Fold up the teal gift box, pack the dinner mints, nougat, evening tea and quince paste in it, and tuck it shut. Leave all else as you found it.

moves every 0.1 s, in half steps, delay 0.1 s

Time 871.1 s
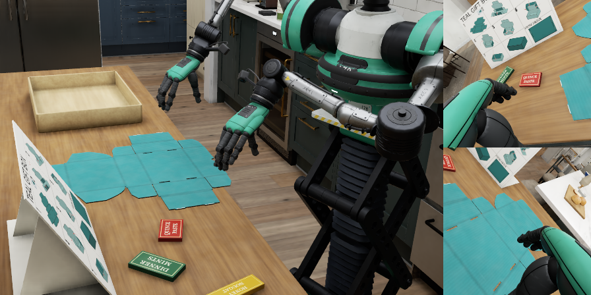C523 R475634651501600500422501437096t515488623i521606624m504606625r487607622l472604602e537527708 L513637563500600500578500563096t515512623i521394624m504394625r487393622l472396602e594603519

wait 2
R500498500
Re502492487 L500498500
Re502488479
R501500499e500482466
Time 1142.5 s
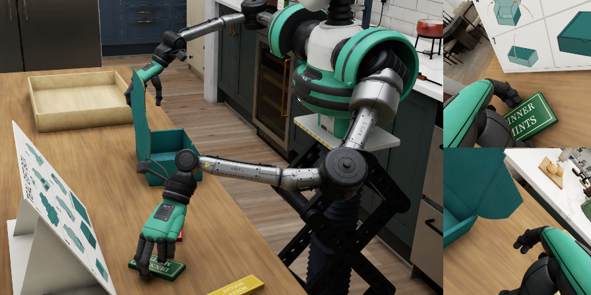C523 R443646683499600499413499451069t515505624i524589625m506589625r490540566l478539560e532582745 L469673501500600500545500589061t515492624i524417625m506415625r490460566l479461560e567628521

Lt500496500i500506500m500505500
Lt500496500i500505500m500505500
Lt500496500i499500500m500505500
Lt500501500m500505500
Lt500495500i500503500m500502500
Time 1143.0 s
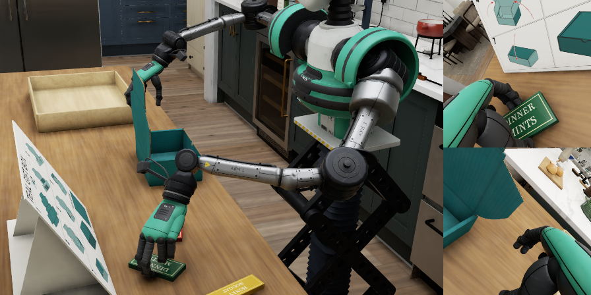C523 R443646683499600499413499451069t515505624i524589625m506589625r490540566l478539560e532582745 L469673501500600500545500589053t515489624i524421625m506421626r490460566l479461560e567628521

Lt501481498i500510499m500508498r500500498l500500498
Lt502468494i499515498m500513496r500500497
Lt502465491i498517497m500516495r500500497l501500497
Lt502464490i498519496m499518494r500500497
Lt503465491r500500497l501499498
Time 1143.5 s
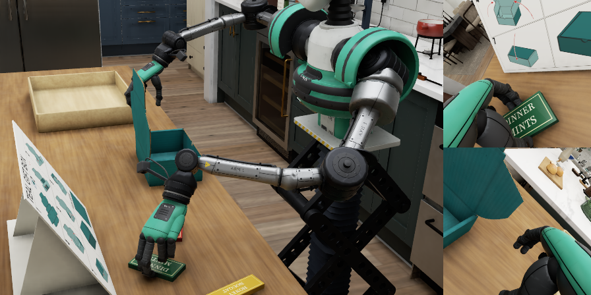C523 R443646683499600499413499451069t515505624i524589625m506589625r490540566l478539560e532582745 L469673501500600500545500589049t515486624i524422625m506422625r490460563l479461556e567628521

Lr500500497l500500498
Lr500500497l500500498
L501496499
L500482500m500518495r500499497l500499498
L500464500
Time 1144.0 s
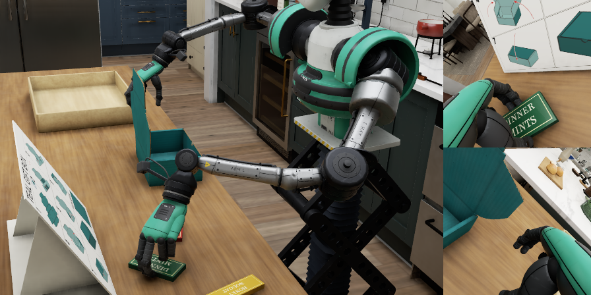C523 R443646683499600499413499451069t515505624i524589625m506589625r490540566l478539560e532582745 L470673501500600500545500589049t515486624i524423625m506423625r490460559l479461554e567628521

L500440500
L500424500r499499499l500499499e493474484
L500424500
L500438500
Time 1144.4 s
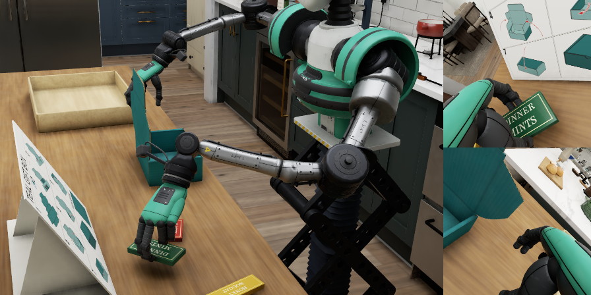C523 R443646683499600499413499451069t515505624i524589625m506589625r490540566l478539560e532582745 L469659501499600500545501589049t515486624i524423625m506423625r490459557l478459552e566624518

L500464500r500499499l500499499
hold
hold
hold
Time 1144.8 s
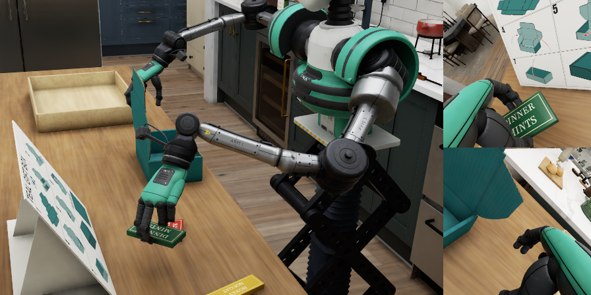C523 R443646683499600499413499451069t515505624i524589625m506589625r490540566l478539560e532582745 L470653501500600500545500589049t515486624i524423625m506423625r490458556l478458551e565622518

L504494516500506500500
L510490535500510500500
L515484558500516500500
L518478578501522499500
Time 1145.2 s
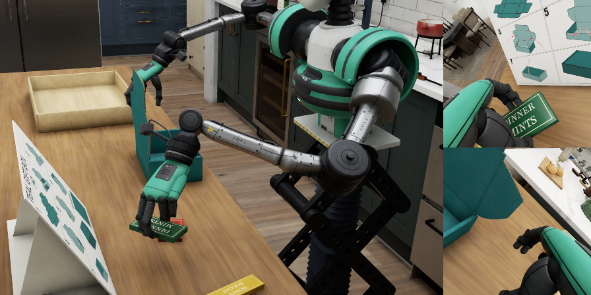C523 R443646683499600499413499451069t515505624i524589625m506589625r490540566l478539560e532582745 L471651509499600500551500586049t515486624i524423625m506423625r490458556l478458551e567623517

L520476589501524499500
L522476591500526500500
L522476591500526500500
L520476592501526499500e497500503
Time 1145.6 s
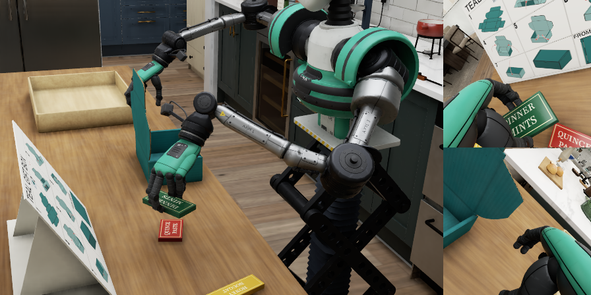C523 R443646683499600499413499451069t515505624i524589625m506589625r490540566l478539560e532582745 L476646528499600500566501575049t515486624i524423625m506423625r490458556l478458551e569625518

L519478594501526499500
L517480592501526499500
L513486593501526499500
L508492596501526499500
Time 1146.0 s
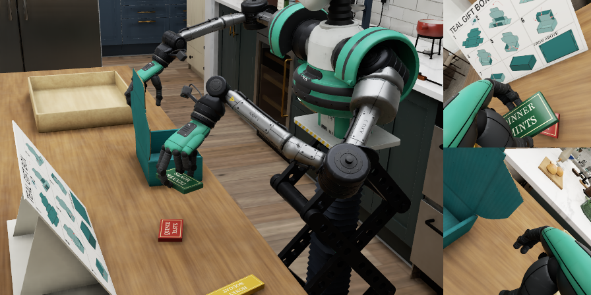C523 R443646683499600499413499451069t515505624i524589625m506589625r490540566l478539560e532582745 L479642548500600500580500561049t515486624i524423625m506423625r490458556l478458551e566626520

L503496598500524500500
L502498596500524500500
L502498596501526499500
L502500596501526499500e466504531
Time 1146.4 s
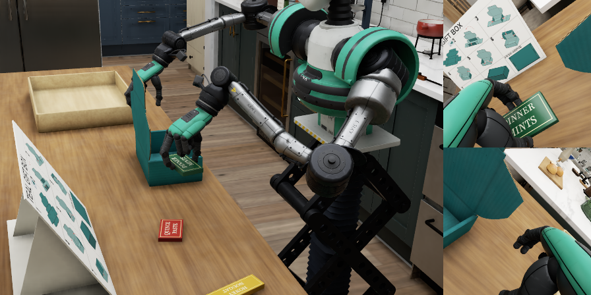C523 R443646683499600499413499451069t515505624i524589625m506589625r490540566l478539560e532582745 L480641569500600500589500545049t515486624i524423625m506423625r490458556l478458551e559629527

L500500595500526500500e466502531
L500500595500526500500e466504536
L502498596501524501500e467504541
L502498596501524501500
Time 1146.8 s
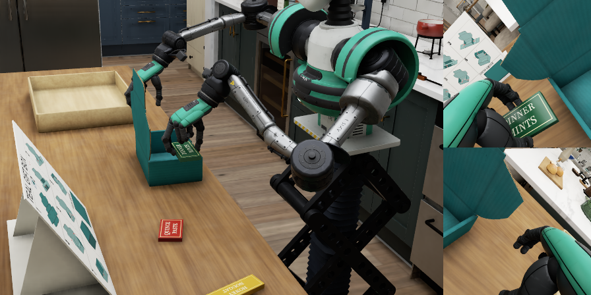C523 R443646683499600499413499451069t515505624i524589625m506589625r490540566l478539560e532582745 L480641587500600499596500529049t515486624i524423625m506423625r490458556l478458551e554629533

L502498596501526499500
L502498596501526499500
L502498593501524501500e467484538
L502500588501524501500e464474529
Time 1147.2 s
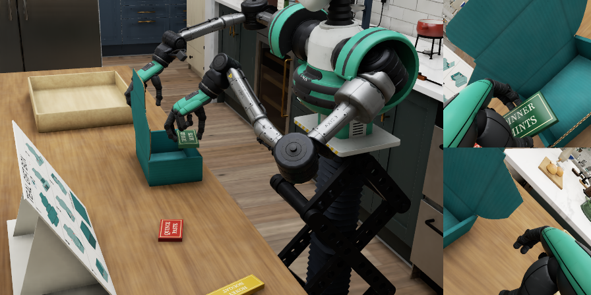C523 R443646683499600499413499451069t515505624i524589625m506589625r490540566l478539560e532582745 L480641608500600500599500510049t515486624i524423625m506423625r490458556l478458551e546629543

L501498569501520501500e473480527
L501500547501512499500e484494524
L501498524501506499500e493498513
L501498507501502501500
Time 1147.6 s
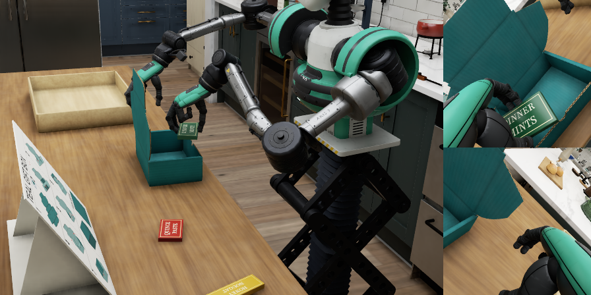C523 R443646683499600499413499451069t515505624i524589625m506589625r490540566l478539560e532582745 L480641622501600500600499498049t515486624i524423625m506423625r490458556l478458551e540625549

hold
L500500497
L499500499
L489504506
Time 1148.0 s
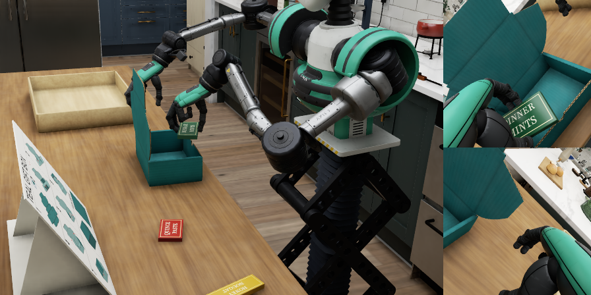C523 R443646683499600499413499451069t515505624i524589625m506589625r490540566l478539560e532582745 L480641622500600500600500498049t515486624i524423625m506423625r490458556l478458551e540626549

L477510514
L463518522
L450526526
L452540522
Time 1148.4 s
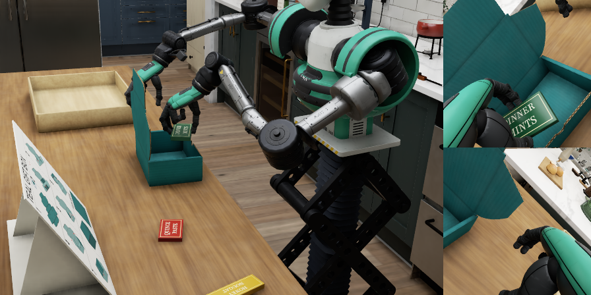C523 R443646683499600499413499451069t515505624i524589625m506589625r490540566l478539560e532582745 L472645626500600500600500498049t515486624i524423625m506423625r490458556l478458551e538625555

L462552512
L475564503
L484570498
L492572497
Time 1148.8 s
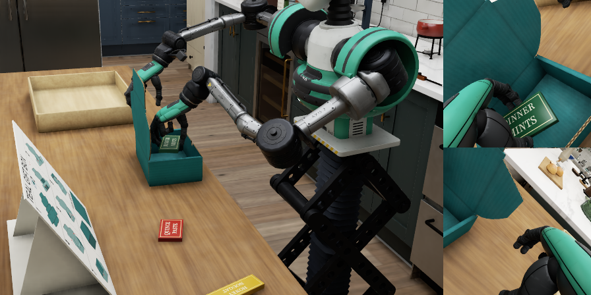C523 R443646683499600499413499451069t515505624i524589625m506589625r490540566l478539560e532582745 L466658627500600500600500498049t515486624i524423625m506423625r490458556l478458551e539628557

L499568499e514516497
L501554499
L501538499
L500524500
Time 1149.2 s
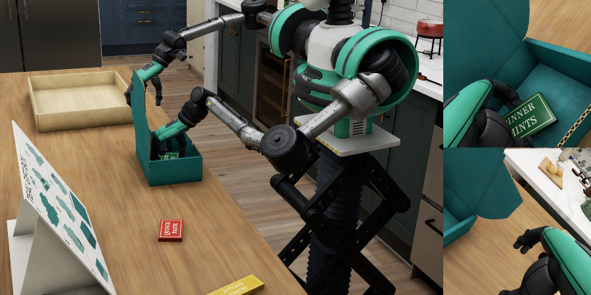C523 R443646683499600499413499451069t515505624i524589625m506589625r490540566l478539560e532582745 L465670627500600500600500498049t515486624i524423625m506423625r490458556l478458551e541631557

L500514500t502473495i499514498m500513497r500499500
Lt501491499i500505499m500505499
Lt500501500i500499500m500499500r500501500
Lt500501500i500499500m500499500r500501500
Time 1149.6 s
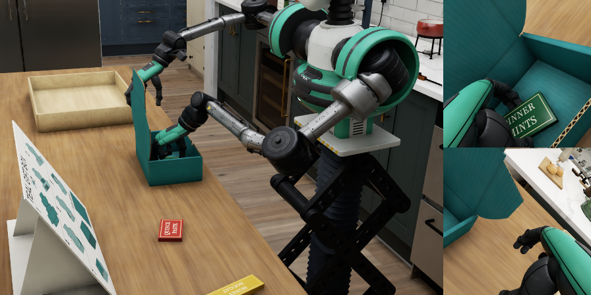C523 R443646683499600499413499451069t515505624i524589625m506589625r490540566l478539560e532582745 L465672627500600500600500498051t516488625i524422625m506422625r490457556l478458551e542631558

Lt500501500i500498500m500498500
Lt500501500i500498500m500498500
L501502499t500505500i500494500m500494500r500500501l500501501
Lt500506500i500494500m500491500r500502503
Li500496500m500491500r500501506l501502505
Lm500493500r500501504l500501503
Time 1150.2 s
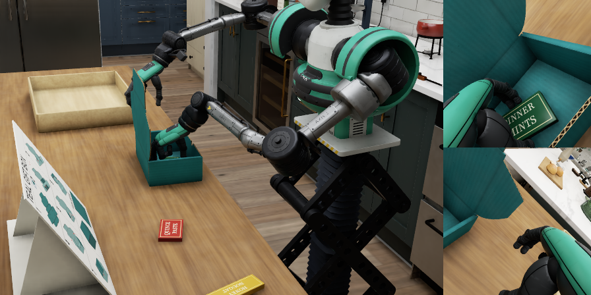C523 R443646683499600499413499451069t515505624i524589625m506589625r490540566l478539560e532582745 L465672627500600500600500498063t515493625i524415625m506415625r490460558l478459552e542631557

Lr500500503l501501505
Lt500499499m500499500r500500505l501501505
Lt500495500i500502500m500502500r500500504
Lt500490500i499505500m500505500r500499500l500500499
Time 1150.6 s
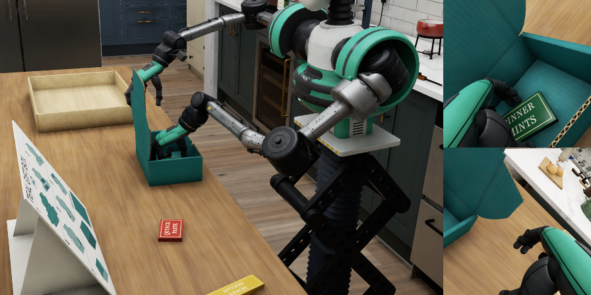C523 R443646683499600499413499451069t515505624i524589625m506589625r490540566l478539560e532582745 L465672627500600500600500498066t515494624i524414625m506411625r490460565l479461559e542631557

Lt500499500i500499500m500503501r500500501l500500501
L500500500i500498500m500502501l500500501
L500490500t499503500
L500474500
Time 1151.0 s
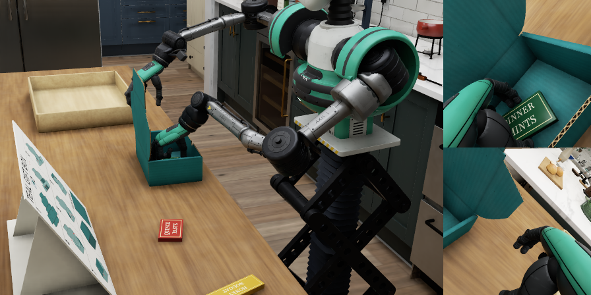C523 R443646683499600499413499451069t515505624i524589625m506589625r490540566l478539560e532582745 L466672627500600500600500498062t515491624i524415625m506415625r490460566l479461560e542631557

L503444500t500501500
L510420499m500499500
L531412495
L554416484t500497500i500503500m500503500e497484469
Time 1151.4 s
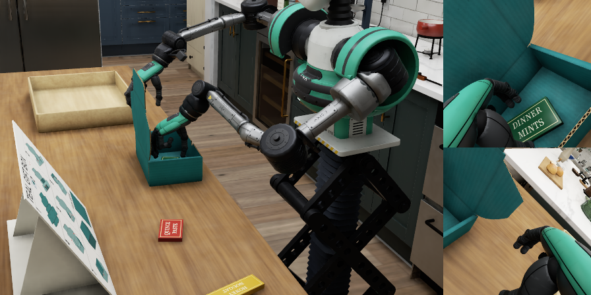C523 R443646683499600499413499451069t515505624i524589625m506589625r490540566l478539560e532582745 L467659627499600500600501498063t515493624i524414625m506414626r490460566l479461560e540628556

L564440460499504499500t500495500m500503499
L563464433499510499500t501486500i500507500m500507499r500499498l500500498
L550486406500516497500t500497500i500502500m500502500r500499500l500500499
L538498387500520497500t500502500i500499500m500499500l500500501
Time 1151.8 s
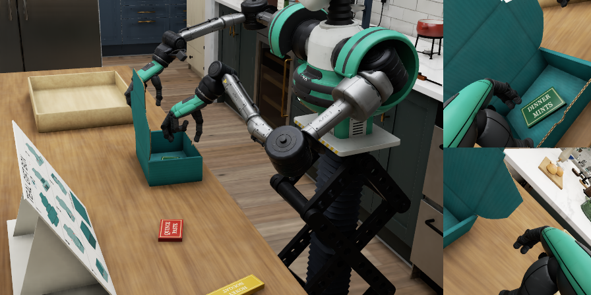C523 R443646683499600498413499451069t515505624i524589625m506589625r490540566l478539560e532582745 L480648617499600500600501493049t516484624i524420625m506420625r490460565l479461559e547628541

L529504379499522499500r500500501l500500501e579488392
L527506379500524500500m500499500e587478398
L525506377501524499500e594470408
L525506377500522497500
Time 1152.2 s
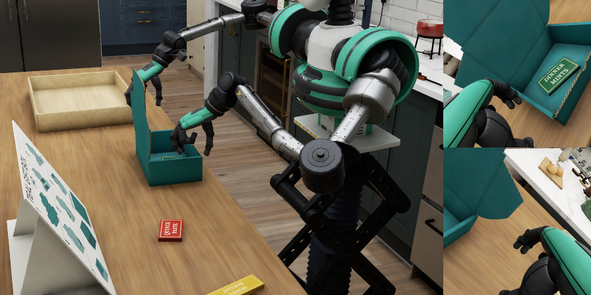C523 R443646683499600499413499451069t515505624i524589625m506589625r490540566l478539560e532582745 L487649591499600500597501476055t515488624i524418625m506418625r490459566l478461560e566624519

L525504377499522499500
L527504379500522500500
L527506379500522500500
L527506379500522500500
